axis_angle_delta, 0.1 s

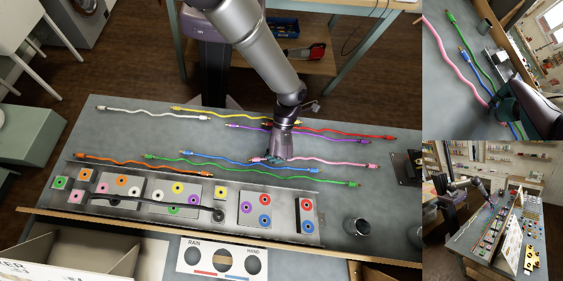R 500 259 879, 6 -20 -98, 96 30 0, 0, tips 15 37 126, 16 55 127, 6 45 63, -10 41 57, -22 41 51. Base. Camera 747 74 1506, -41 -4 -91, -12 99 1

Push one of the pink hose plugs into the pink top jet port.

position: -0.3 0.0 2.7; rotation: -0.02 0.01 -1.00 3.5; thumb: 0.2 2.9 -1.2; index: 0.5 -2.6 -1.2; middle: 0.0 0.0 0.0; ring: -0.1 0.1 -0.1; little: 0.0 0.0 0.0
base: 0.0 0.0 0.0
